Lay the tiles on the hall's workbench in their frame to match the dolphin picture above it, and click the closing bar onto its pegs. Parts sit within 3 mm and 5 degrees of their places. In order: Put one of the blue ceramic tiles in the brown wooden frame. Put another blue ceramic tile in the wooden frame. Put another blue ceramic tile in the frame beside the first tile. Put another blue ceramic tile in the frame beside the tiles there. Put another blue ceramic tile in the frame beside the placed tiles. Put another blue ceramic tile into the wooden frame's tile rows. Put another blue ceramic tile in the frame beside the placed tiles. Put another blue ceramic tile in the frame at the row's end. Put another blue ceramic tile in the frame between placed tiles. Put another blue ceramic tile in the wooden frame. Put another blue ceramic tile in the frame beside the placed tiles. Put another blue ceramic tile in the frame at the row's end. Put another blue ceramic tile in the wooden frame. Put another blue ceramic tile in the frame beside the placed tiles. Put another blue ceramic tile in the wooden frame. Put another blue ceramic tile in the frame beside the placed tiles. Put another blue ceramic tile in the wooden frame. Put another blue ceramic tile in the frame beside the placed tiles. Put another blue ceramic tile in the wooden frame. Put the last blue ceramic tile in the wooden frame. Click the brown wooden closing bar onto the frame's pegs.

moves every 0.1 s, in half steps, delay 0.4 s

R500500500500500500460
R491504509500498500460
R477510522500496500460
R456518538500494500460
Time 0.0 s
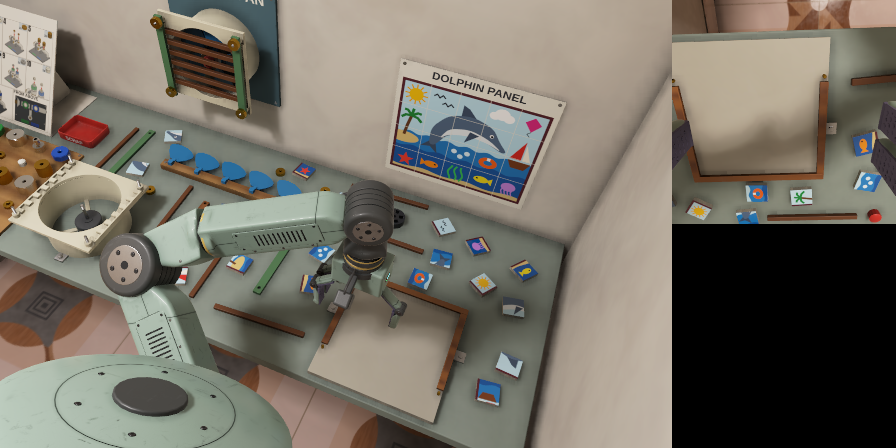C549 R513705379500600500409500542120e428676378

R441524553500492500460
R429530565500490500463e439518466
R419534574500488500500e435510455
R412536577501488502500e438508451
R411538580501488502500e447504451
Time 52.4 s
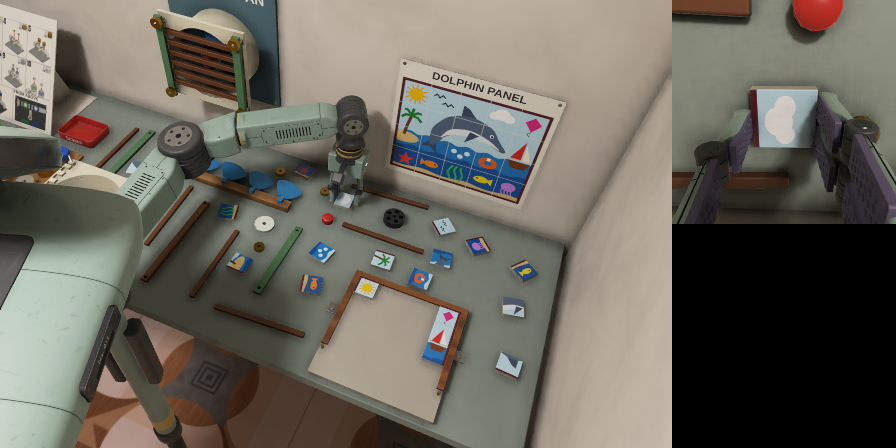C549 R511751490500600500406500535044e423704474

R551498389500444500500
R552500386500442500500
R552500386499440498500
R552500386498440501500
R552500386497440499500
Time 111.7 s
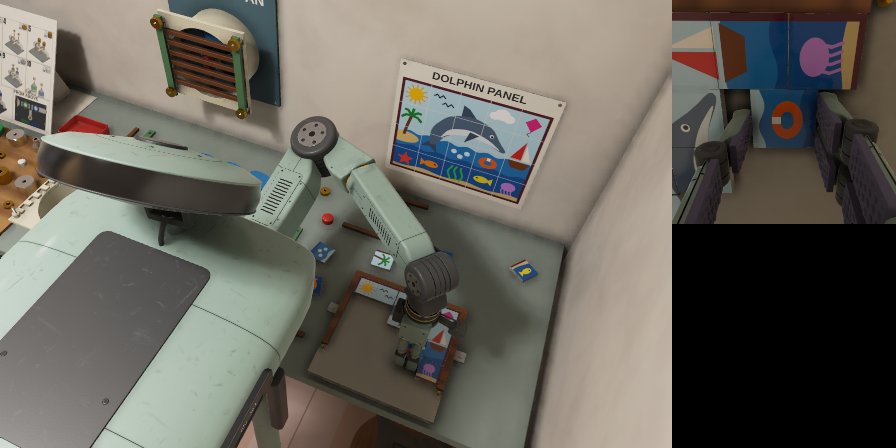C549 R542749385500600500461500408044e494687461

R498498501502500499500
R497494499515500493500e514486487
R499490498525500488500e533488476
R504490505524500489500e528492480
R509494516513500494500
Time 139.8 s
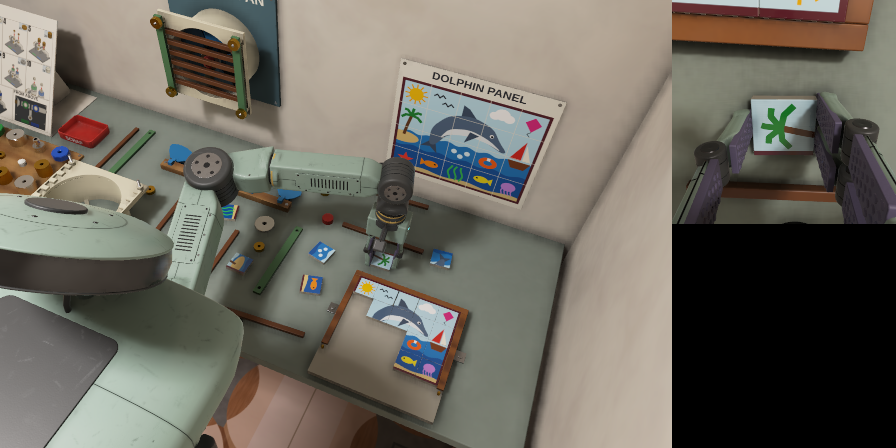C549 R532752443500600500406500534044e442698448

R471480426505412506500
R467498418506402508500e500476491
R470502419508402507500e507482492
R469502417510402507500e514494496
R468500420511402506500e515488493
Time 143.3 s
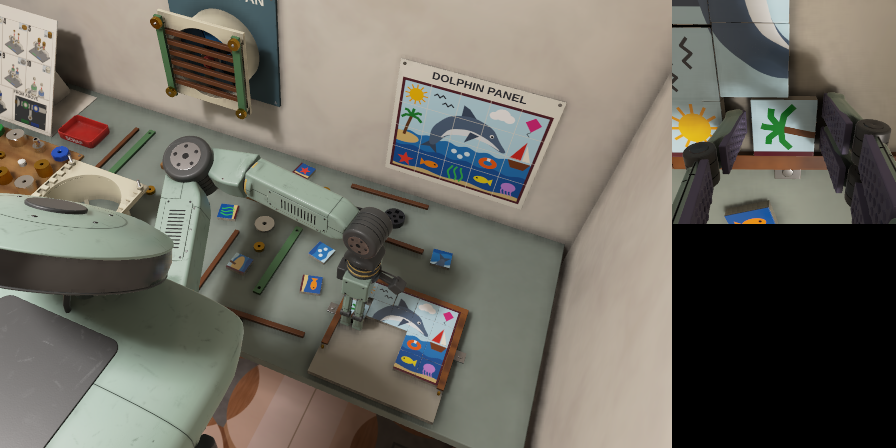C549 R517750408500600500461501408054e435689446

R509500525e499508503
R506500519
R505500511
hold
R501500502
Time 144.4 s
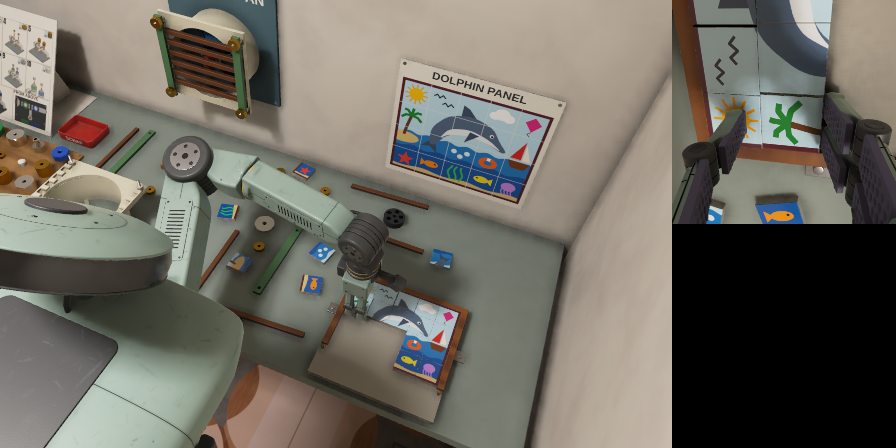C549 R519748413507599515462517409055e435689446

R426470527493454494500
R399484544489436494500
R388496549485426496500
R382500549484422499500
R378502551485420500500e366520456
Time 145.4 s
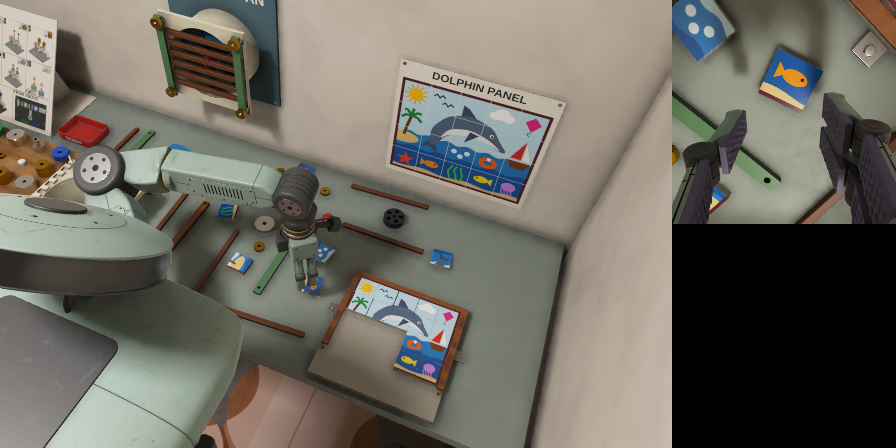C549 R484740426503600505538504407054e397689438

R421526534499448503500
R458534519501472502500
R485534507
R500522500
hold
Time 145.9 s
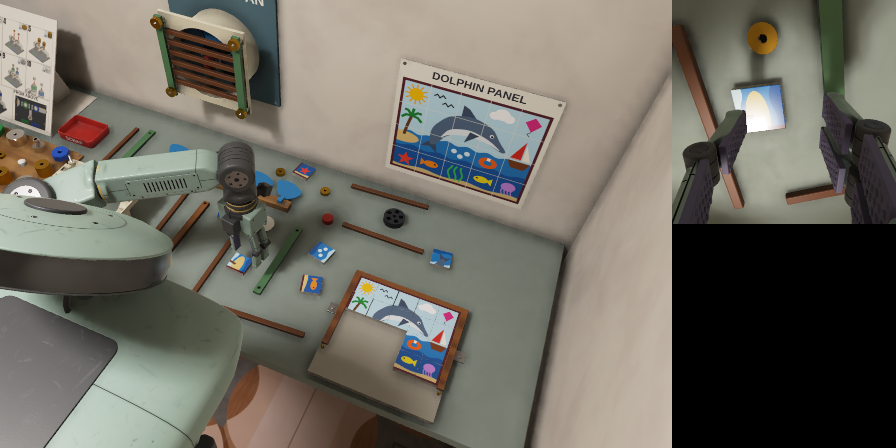C549 R455741438501600500586499449054e369691418

R500500500500500500500
R500500500
R500504500
R502516499
R502528499
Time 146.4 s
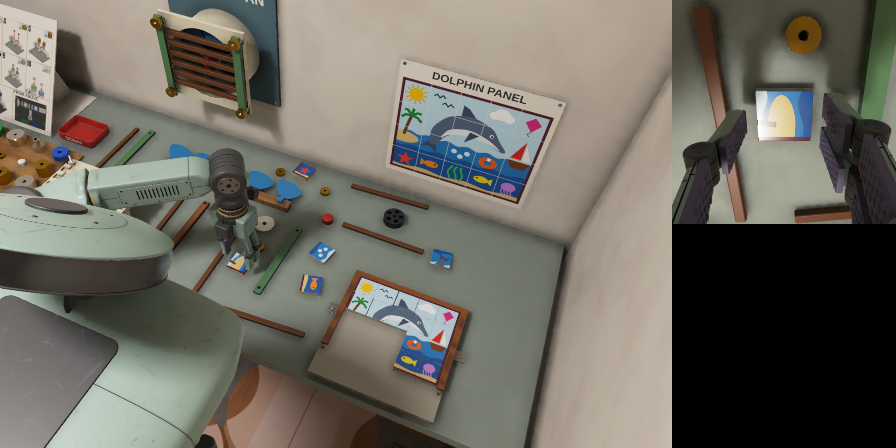C549 R452747440500600500590500456054e365694415

R502528499
R500518500
R500508500
hold
R500500500
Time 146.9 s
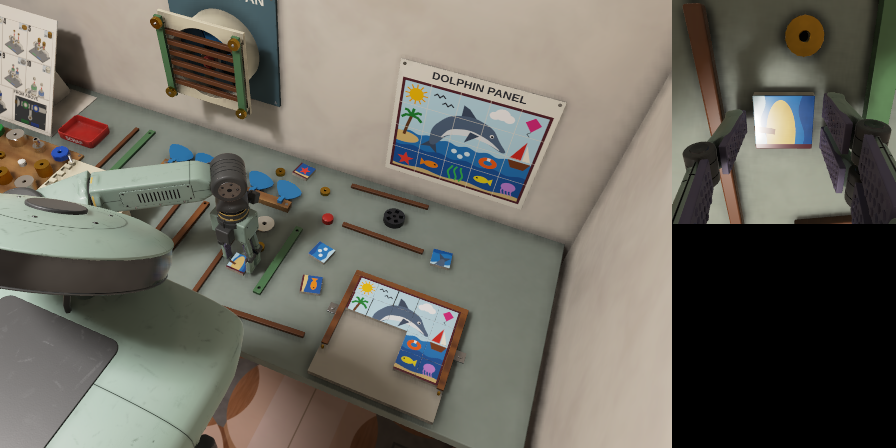C549 R452751440500600500590500457054e365695415

hold
R500500500500500500485
hold
R500500500
hold
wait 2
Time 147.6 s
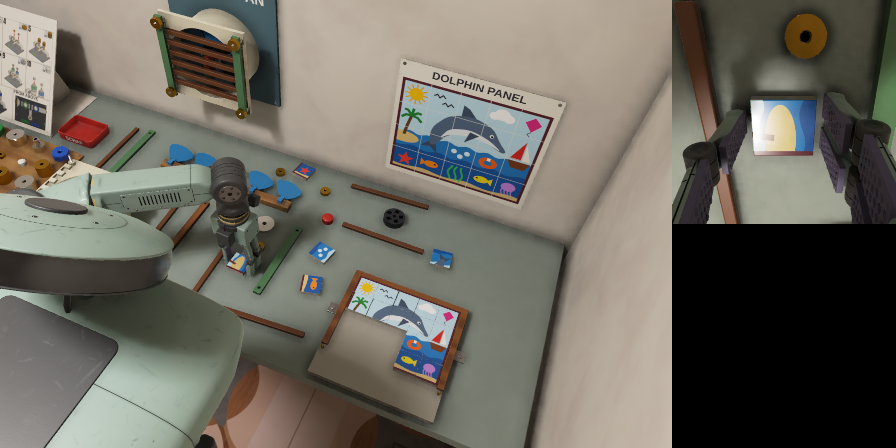C549 R452752440500600500590500457054e365696415

R500496500500500500493
R500480500500500500504
R504460498500502500500
R517444490500512500500
R538438476500526500500
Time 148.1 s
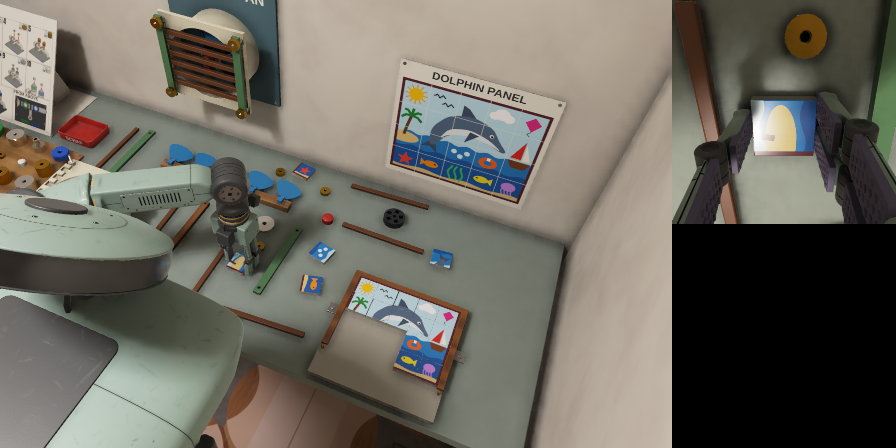C549 R452752440500600500590500456044e365696415

R568458460500546500500
R591482450498560501500
R603498447498566501500e594498580
R608500447500570500500e606500579
R608500447499570498500e614502571
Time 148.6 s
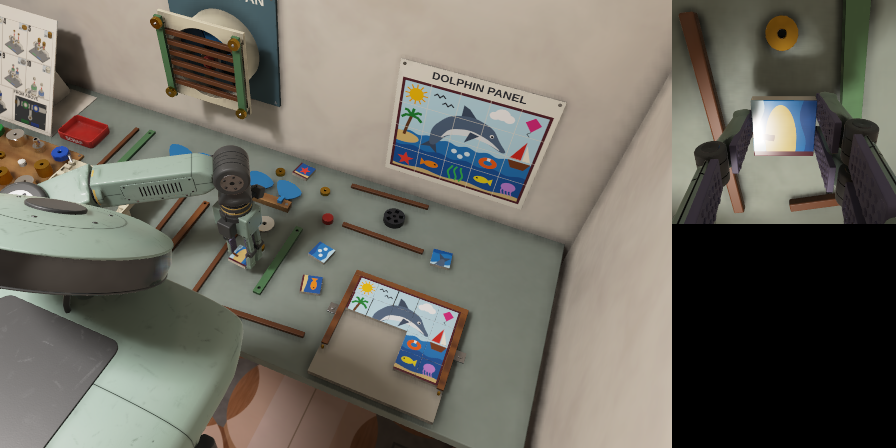C549 R456742437500600501586500449044e368691417

R605500446499570498500
R604502439499570498500
R597502434499568498500
R591500426499568498500
R583500421499566498500
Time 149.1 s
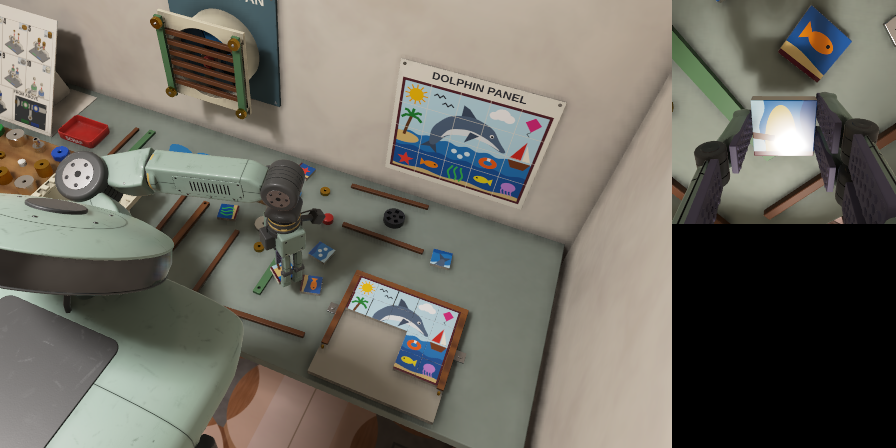C549 R481740424499600500544500410044e393689436

R567506426499558498500
R553512434499548498500
R530522460499528498500
R510528484
R499522498500502500500
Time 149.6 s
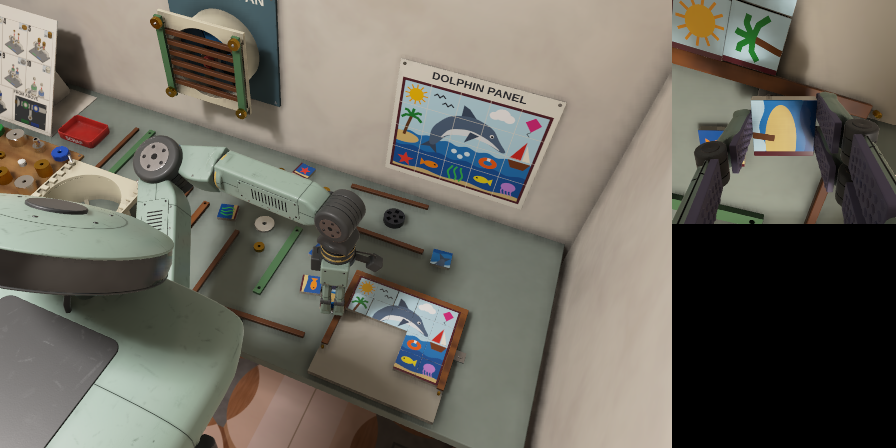C549 R506740406499600500483500401044e425688445

hold
hold
hold
hold
R500512500
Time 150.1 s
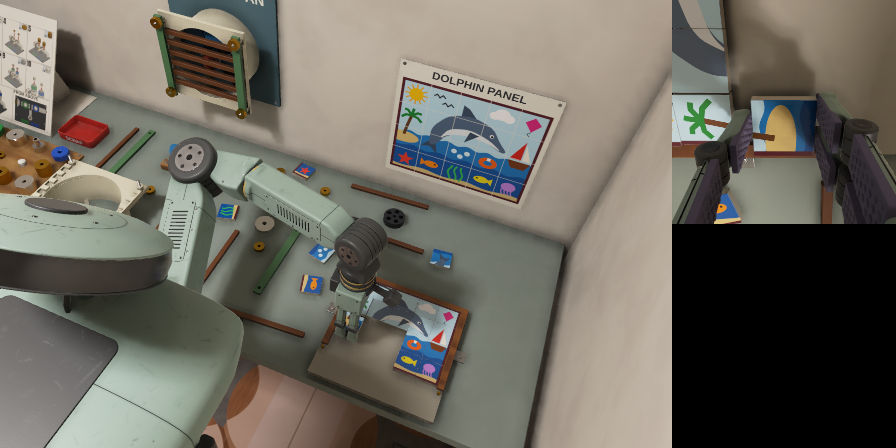C549 R513745397500600500461500408044e437690446

R498522501
R498522501
R498514501
R496508502
R495504502
hold
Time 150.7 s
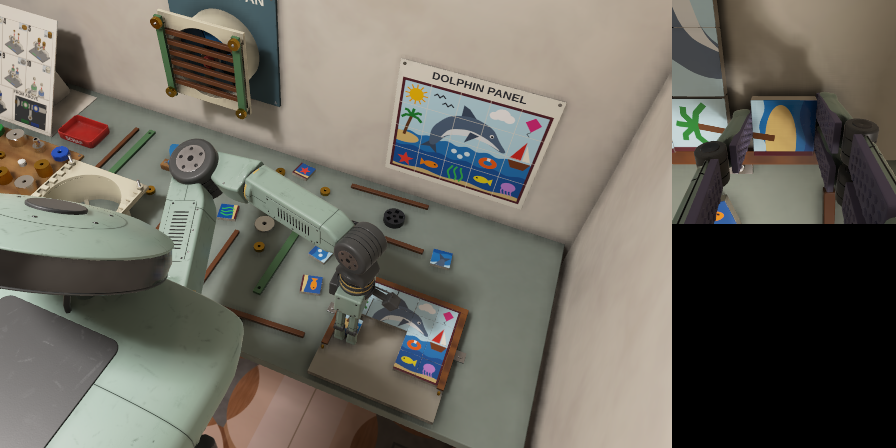C549 R513748397500600500461500408044e438691446

hold
R500500500500500500510
hold
hold
hold
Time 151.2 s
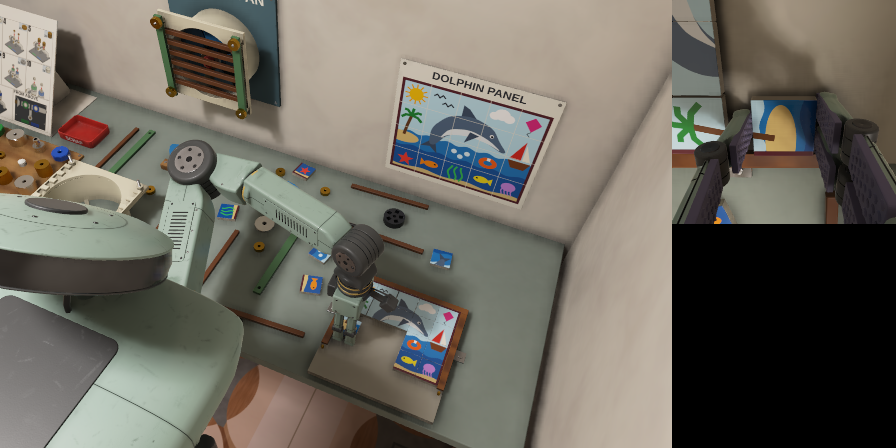C549 R512749398500600500461500408044e436692447

R499498498502500499500
R499494498515500493500
R499488498525500488500
R502490505524500489500
R506494517515500493500
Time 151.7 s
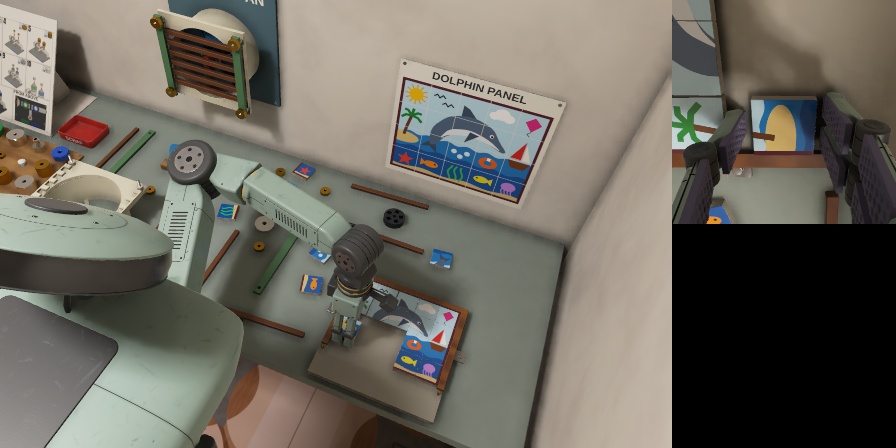C549 R512749398500600500461500408054e436692447

R509500525
R509500525e497512503
R506500519
R505500511
R502500505
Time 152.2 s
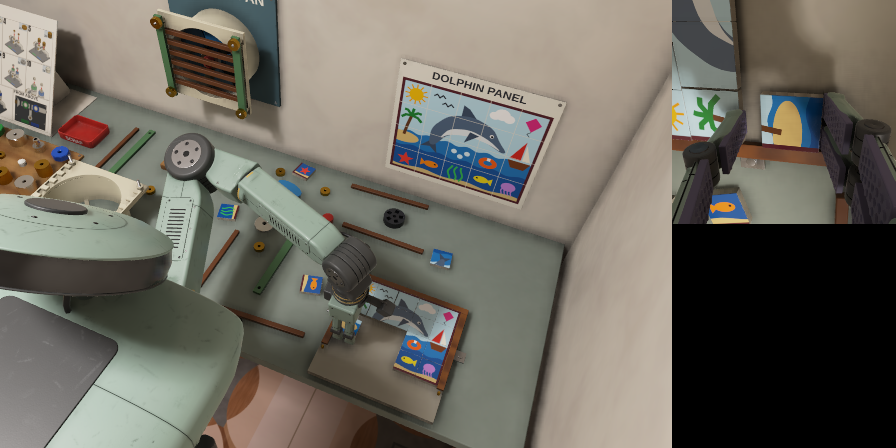C549 R513748399507599515462517409054e437686445

hold
hold
R498482496
R495464498
R485460524501504502500
R475468557497510503500
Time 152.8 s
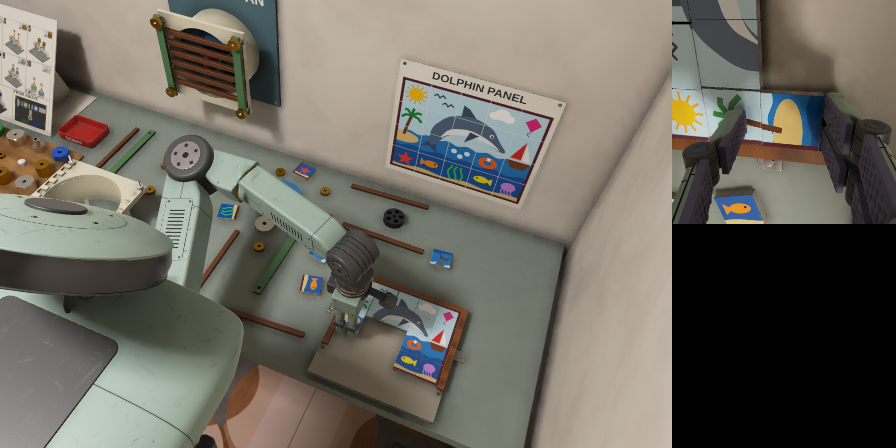C549 R514748403507599515462516409055e436688445

R469482587494512505500
R465494602490514507500
R463502607488514508500
R463502607488514508500
R461502608490514507500e445506490
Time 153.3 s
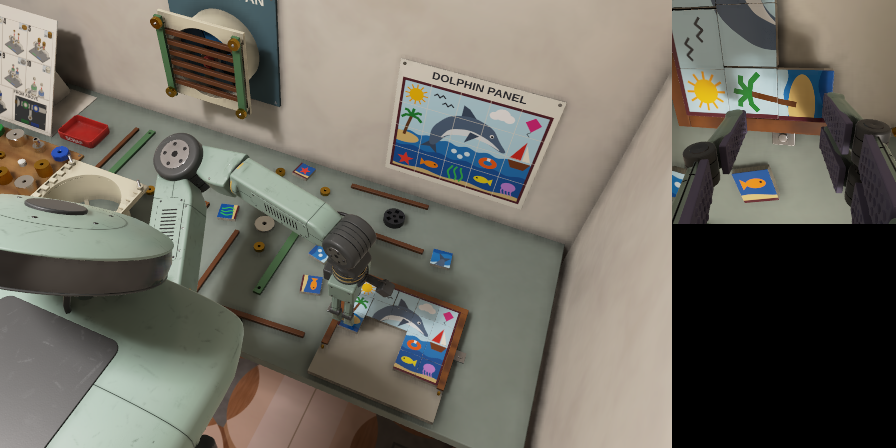C549 R511741408506599514459516410054e430687445

R464504604491514504500e455496488
R470514588495512502500
R478526567496510502500
R487534539
R497532512
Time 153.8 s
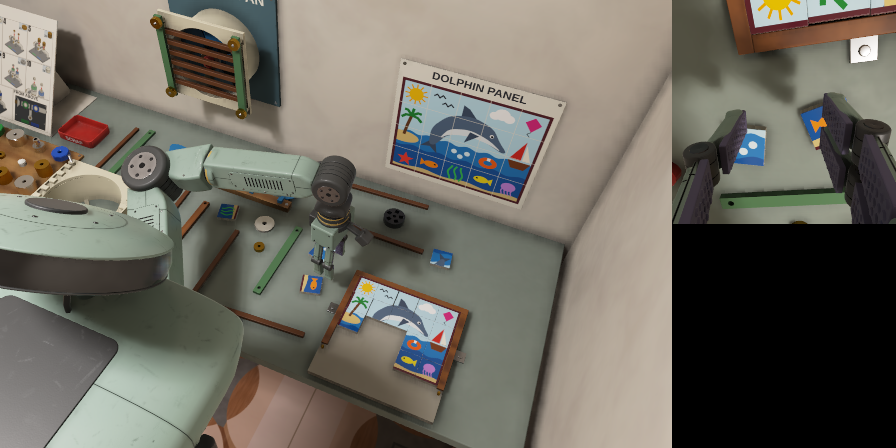C549 R503740432502600504448505414054e413696445

R500520500503500501500
R501508497
hold
hold
R500514500
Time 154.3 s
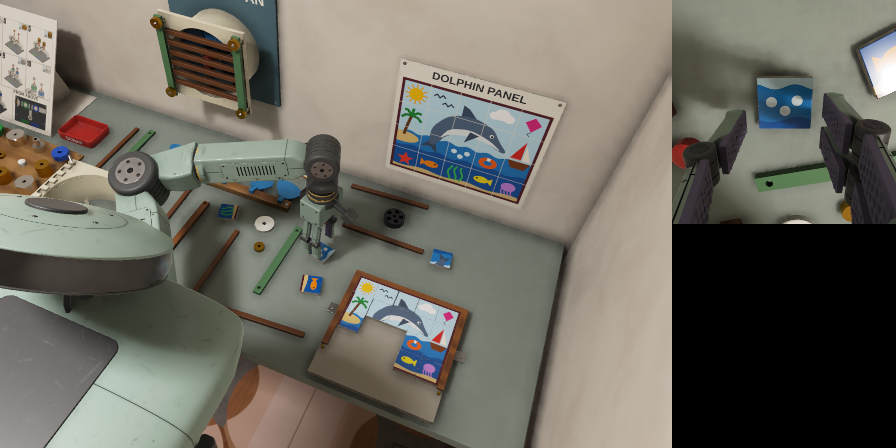C549 R497746449500600499442500419054e407699445

R500528500
R500530500
R501518497
R502508499
hold
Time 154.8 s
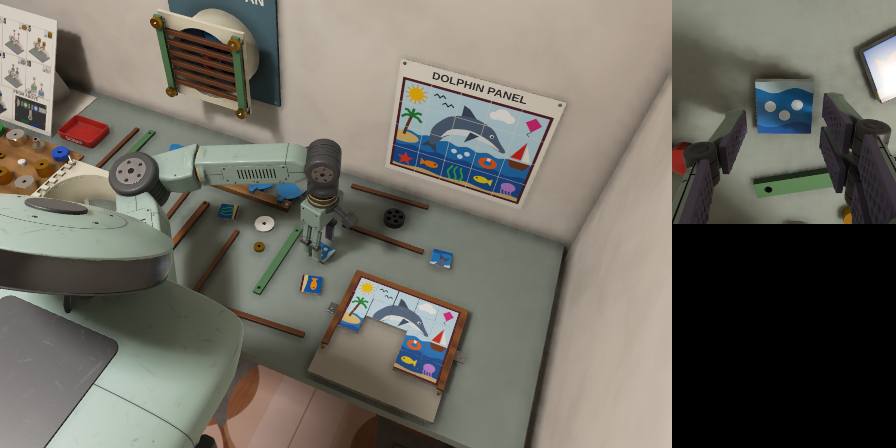C549 R497748449500600500442500419054e407700445

hold
hold
R500500500500500500485
hold
hold
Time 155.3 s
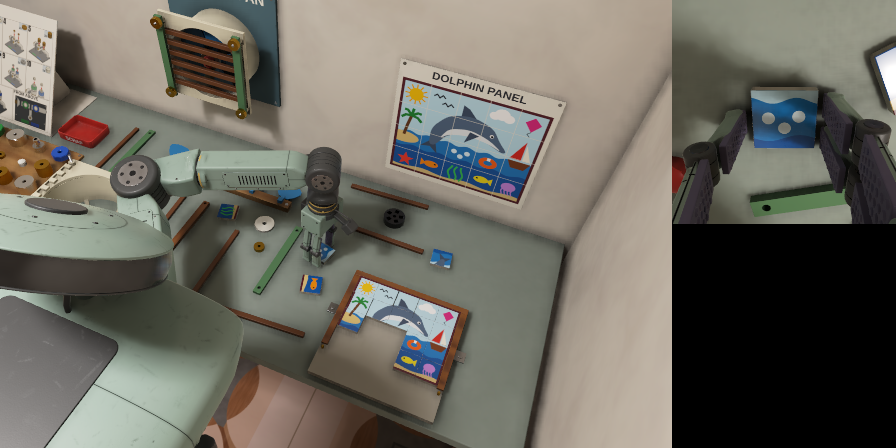C549 R497752449500600500442500419054e407702445

hold
hold
hold
R500488500500500500493
R500470500500500500504
R506450489500490500500
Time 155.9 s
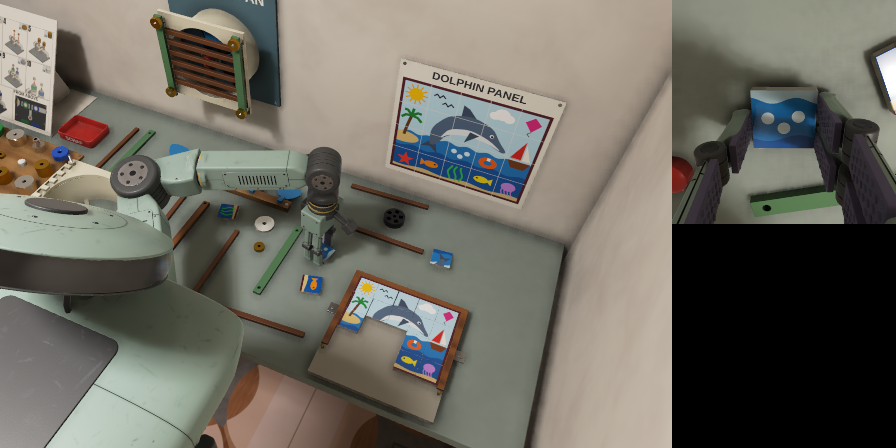C549 R497752449500600500442500419044e407702445

R517438470500474500500
R532446446500450500500
R549468419500424500500
R557492404500410500500
R562500395500402500500
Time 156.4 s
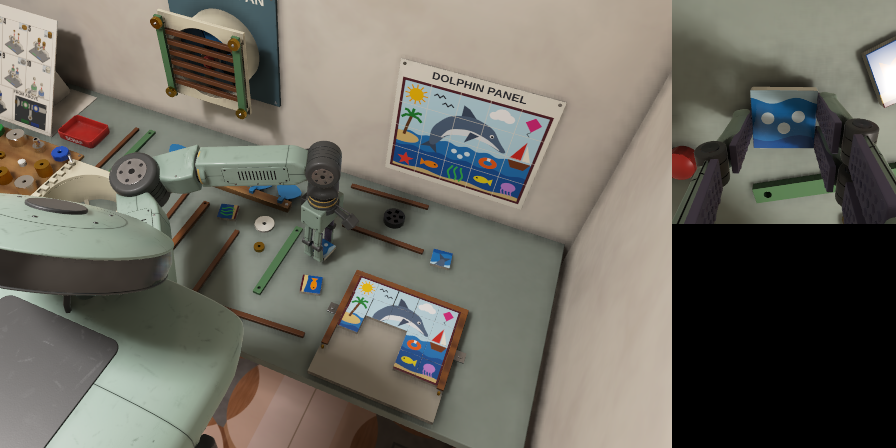C549 R497747448500600500444500417044e408699445

R561500398499402498500e578478502
R563500397499402498500e588508510
R559502398497404499500e593510506
R561500398497402499500e597498496
R557502404499408498500e595502492
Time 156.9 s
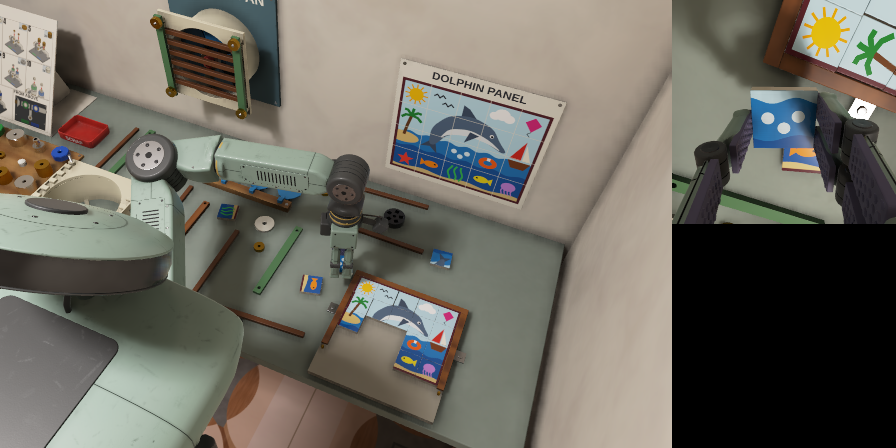C549 R509740428499600501505501400044e421685443

R552508415500418500500e588508491
R534518440500442500500
R518526472499472498500
R504524494499490498500
R500514500
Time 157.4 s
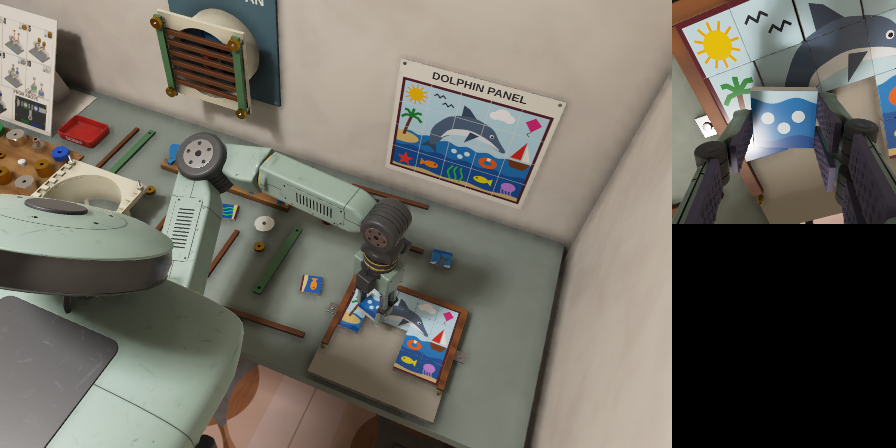C549 R525740402500600500578500438044e445685443

hold
hold
hold
R498512501
R498524501
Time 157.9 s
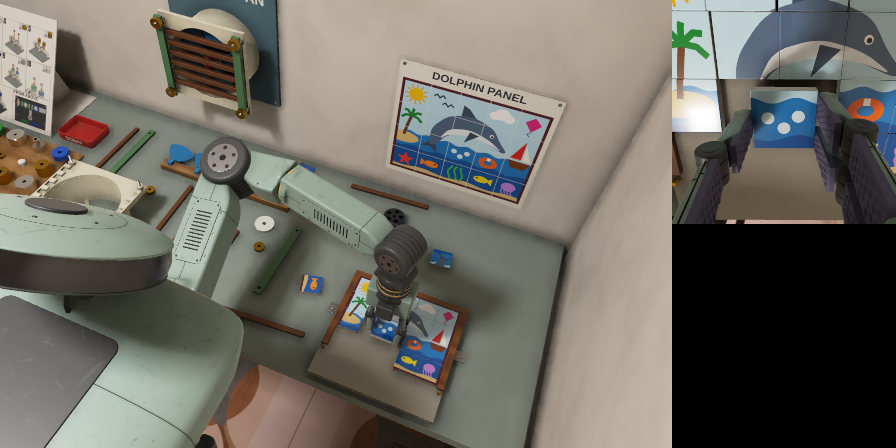C549 R530745394500600500592500462044e453686442

R501524502
R502514504
R502506504
R500504504
hold
R501500502
